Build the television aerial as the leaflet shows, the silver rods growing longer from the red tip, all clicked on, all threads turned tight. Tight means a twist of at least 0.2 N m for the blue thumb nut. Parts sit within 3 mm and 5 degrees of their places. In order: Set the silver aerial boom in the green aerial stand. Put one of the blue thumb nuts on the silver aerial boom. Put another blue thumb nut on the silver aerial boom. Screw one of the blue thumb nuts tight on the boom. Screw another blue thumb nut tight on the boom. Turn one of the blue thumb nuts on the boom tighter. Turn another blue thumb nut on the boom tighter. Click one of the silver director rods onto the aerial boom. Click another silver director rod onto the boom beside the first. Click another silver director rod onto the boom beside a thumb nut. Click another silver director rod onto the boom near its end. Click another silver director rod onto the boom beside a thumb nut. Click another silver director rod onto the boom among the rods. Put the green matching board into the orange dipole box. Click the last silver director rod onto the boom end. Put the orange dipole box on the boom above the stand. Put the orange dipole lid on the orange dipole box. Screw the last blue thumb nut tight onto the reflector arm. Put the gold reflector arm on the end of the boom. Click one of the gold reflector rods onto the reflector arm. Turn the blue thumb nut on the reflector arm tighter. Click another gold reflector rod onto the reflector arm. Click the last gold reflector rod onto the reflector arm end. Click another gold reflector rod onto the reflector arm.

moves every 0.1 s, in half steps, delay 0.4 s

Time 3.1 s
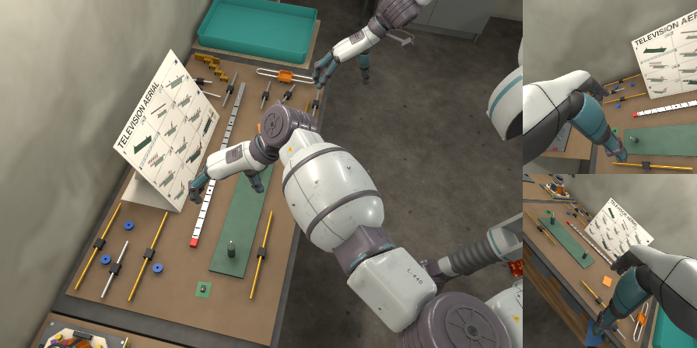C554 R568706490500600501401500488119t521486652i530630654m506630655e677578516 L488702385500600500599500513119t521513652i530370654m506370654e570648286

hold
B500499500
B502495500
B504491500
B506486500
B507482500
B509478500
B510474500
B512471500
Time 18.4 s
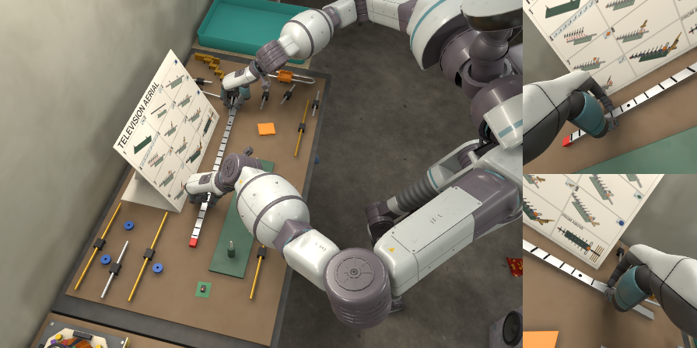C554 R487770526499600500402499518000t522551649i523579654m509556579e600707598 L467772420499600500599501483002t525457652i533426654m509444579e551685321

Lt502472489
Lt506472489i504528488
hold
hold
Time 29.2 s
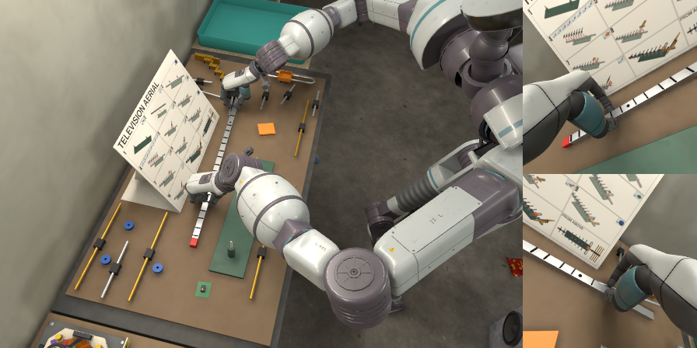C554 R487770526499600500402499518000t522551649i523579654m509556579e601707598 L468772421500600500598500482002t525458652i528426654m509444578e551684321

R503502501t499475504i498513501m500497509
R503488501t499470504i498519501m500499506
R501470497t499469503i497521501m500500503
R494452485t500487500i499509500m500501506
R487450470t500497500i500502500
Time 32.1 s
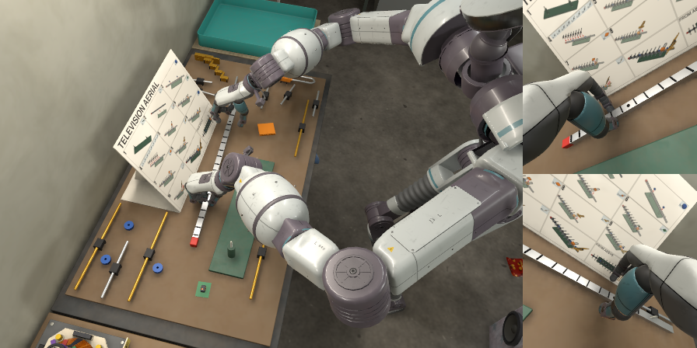C554 R483765502500600501402500518036t521519653i521597654m509554593e586724582 L468772421500600500598500482002t526458652i528426654m509444578e551684321

R500514500t500509500i501490500e501498502
R500510500t500509500i501490500e498496501 Lt511470487i502529487
Rt500510500i501490500
Rt500506498i501492498m500500499 Li503527488
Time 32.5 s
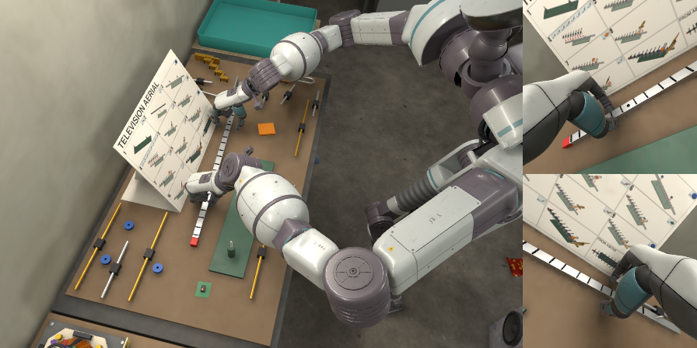C554 R482771503500600501402500518022t521528653i522587654m509554593e587726582 L468772421500600500598500482002t526458652i528426654m509444578e551684321

Rt502521493i504474492m500500496 Lt510469487i505525489
Rt504534485i507462483
Rt505536484i508461481m500500496 Lt507470487i502529487
Rm500500496
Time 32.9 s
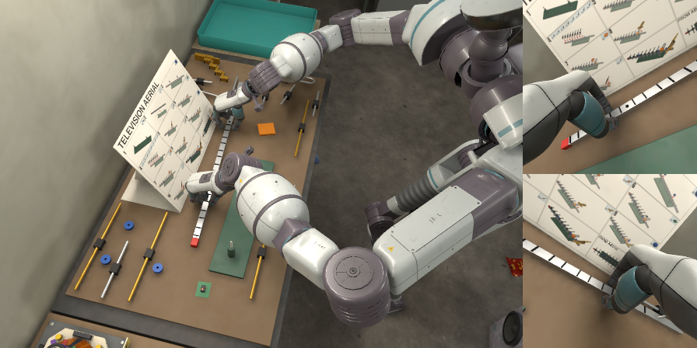C554 R481772503499600501402499517008t521539653i523581656m509554593e587725582 L468772422500600500598500481002t526458652i524427654m509444578e551685321

Rm500500496
R502502499501500497500m500500496 L499500498i505526489
R502488499t504533485i507463482m500500496 L499486498e499486498
R503470498 L499468498t507470487i503528487e499476494
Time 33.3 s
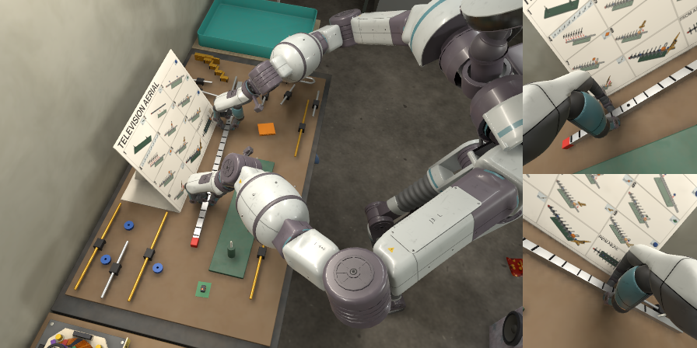C554 R481772503499600501402499518000t522544651i524575654m509554588e587725582 L468772421500600500598500482002t527458652i526426654m509444578e551684321

R505448488t505531486i507464483m500500496 L502448496i498532484e503466486
R511440475t504530487i506465484 L510438482500502500500e512464474
R518438452500502500500i506466484m500501497 L514436452i504528487e528460453
R526446426t504529488i506466485 L519446426t508469487i505527488e542462438
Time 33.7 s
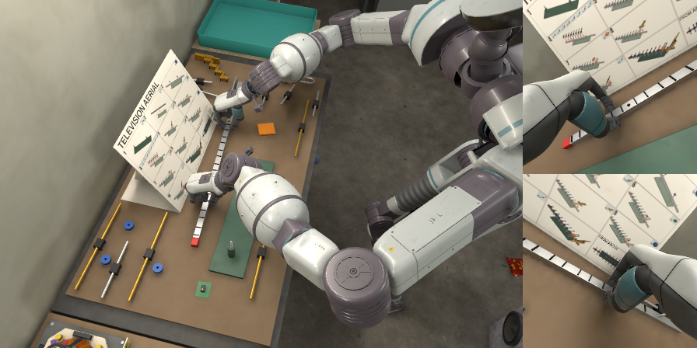C554 R482770503500600501402500518000t521544651i524575654m509555583e586724582 L468770420500600499598500482002t532458652i534426654m509444578e551682320

R528458409i506467485 L520460409502500499500e552468432
R526468403t504528488 L520468404502502499500t506469487i503529487e560474429
R532474404501502497500t504528489i506468486 L527472408e564478432
R538470408t504527489i506469486 L531468412500502500500e570476433
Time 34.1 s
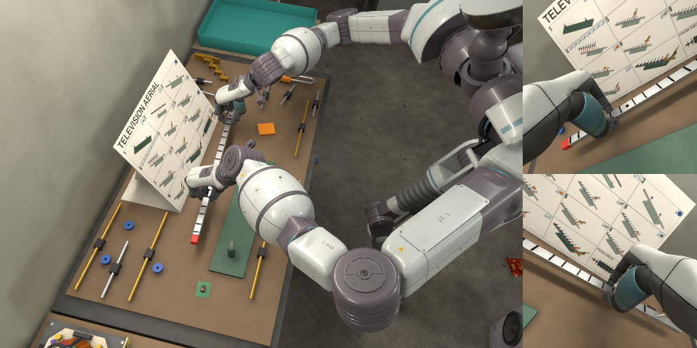C554 R485758496500600500402500519001t522544651i524575654m509555579e580725578 L470758414500600499598500481002t527458652i525426654m509444578e557674311

R549464415500502500500 L543464419e571476439
R555460421t504526490i506470487 L550462424t505470487e573476443
R550468424500502500500t503526490 L547468426e572478448
R538480424 L534482428499502498500e565486457
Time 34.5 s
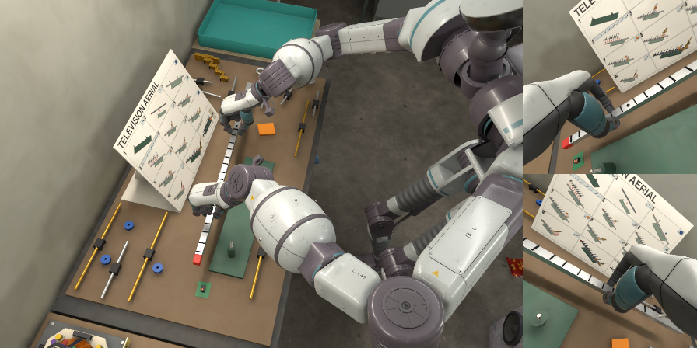C554 R491752476501600501402500520001t522544652i524575654m509556579e570733564 L475751394500600500598500480002t528458652i528426654m509444578e571669296

R522498431 L518498436e552492467
R508514444 L504512449
R501522467 L500522469
R501520486500500500500 L498522489
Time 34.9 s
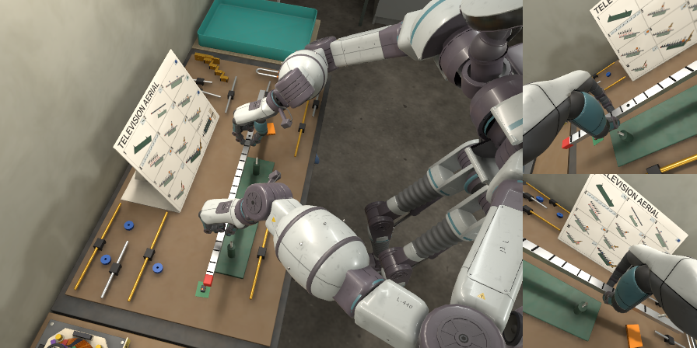C554 R502745459500600500402500521002t522543652i524575654m509556579e562738550 L485744377499600500598501479002t528458652i528426654m509444578e586665285

R501514497 L500514500t504470488i502530486
hold
hold
L499500498500500500500i505527488
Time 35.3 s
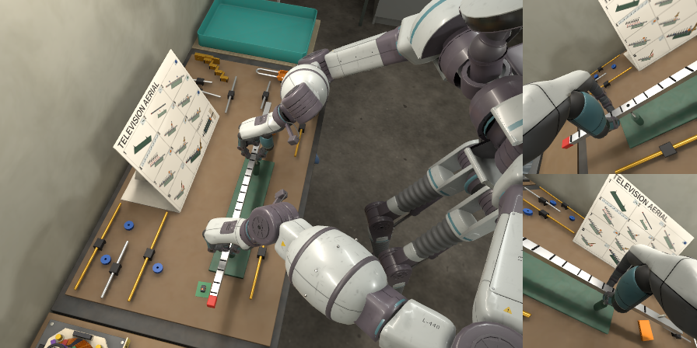C554 R504747449500600501402500522002t522543652i524575654m509556579e560741542 L487747368500600500598500478002t528458652i528426654m509444578e591666282

hold
hold
Lt506471488
R502500499500502500500 L500500500500500500500
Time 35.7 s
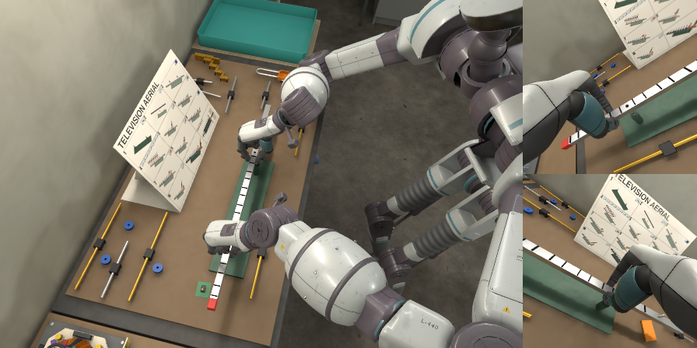C554 R504749449500600501402500522002t522543652i524575654m509556579e560741542 L487748368500600499597500478002t526458652i524426654m509444578e591666282

R505500497 L499502498500502500500
R507502496500502500500 L499502498500502500500
R507500496 L499502498500502500500t505470488i505528488
R504500500
R503502501 L500502500
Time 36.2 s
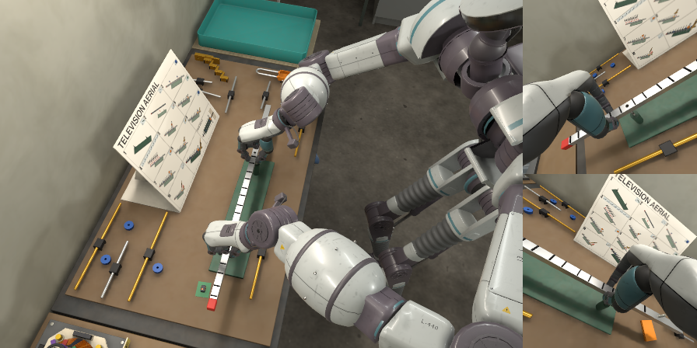C554 R504749448500600501403500523002t522543652i524575654m509556579e560742542 L487748368500600499597500477002t526458652i524426654m509444578e591666282

R500504500 L500504500
R500504500 L500506500t504471488i505527488
R500506500 L502508499
R500508500 L502508499
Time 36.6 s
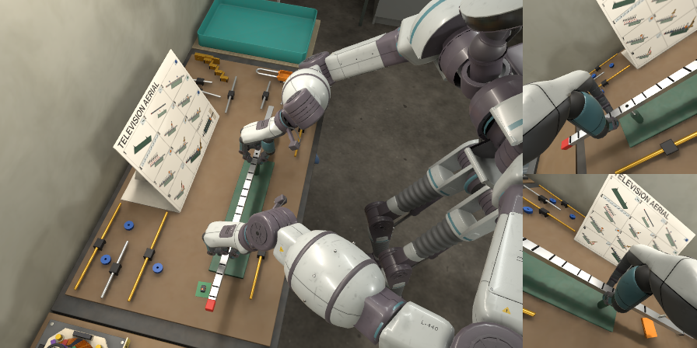C554 R505749448500600501403500523002t522543652i524575654m509556579e560742541 L486748368500600500597500475002t525458652i524426654m509444578e591666282

R500508500500500500500 L500508500i503529487
R500508500 L501510502
R500510500 L500512500
R500512500 L499512498
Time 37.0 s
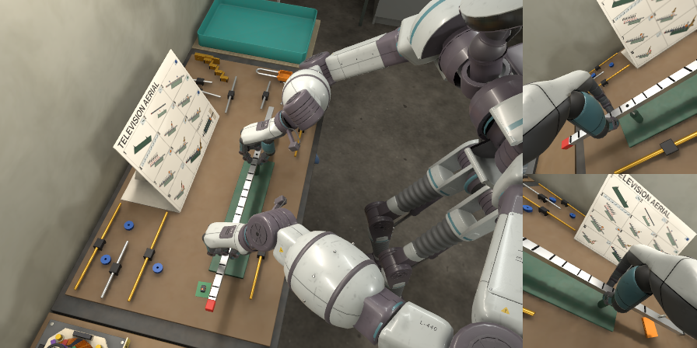C554 R505751448500600501403500523002t522543652i524575654m509556579e561743542 L487750367500600499597500476002t527458652i527426654m509444578e591667282

R500512500e503498505 L500510500
R500510500e504496507 L500510500
R500510500e505500504 L500510500
R500512500e505504504 L500512500
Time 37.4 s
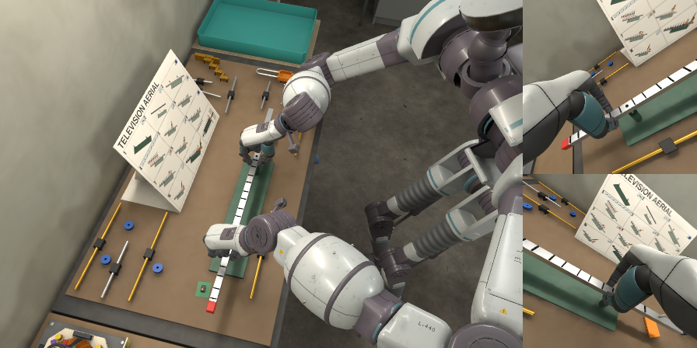C554 R505753448500600501403500524002t522543652i524575654m509556579e562743542 L487752367500600499597500475002t525458652i524426654m509444578e591668282

R500512500 L500512500
R500508500 L500510500
R500508500 L500508500t503471488
R500508500 L500508500
